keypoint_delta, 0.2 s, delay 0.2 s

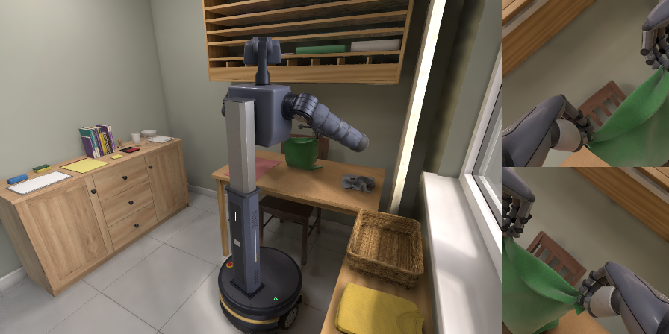R 413 484 1630, 12 89 44, 24 -46 86, 1, tips 15 43 124, 21 61 125, 4 56 128, -13 50 121, -28 52 109. L 239 484 1731, 29 89 35, -57 46 -68, 0, tips 13 -38 125, 21 -51 126, 4 -51 126, -13 -47 122, -28 -49 109. Base. Camera 788, -1 39 92, 100 3 0

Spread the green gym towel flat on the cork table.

R482534475493509476492517470t504530485i499485495m501484492r500500500l500500500 L487534473482511477483516478t506465483i498521490m501510495r500500500l500499500 B500500500
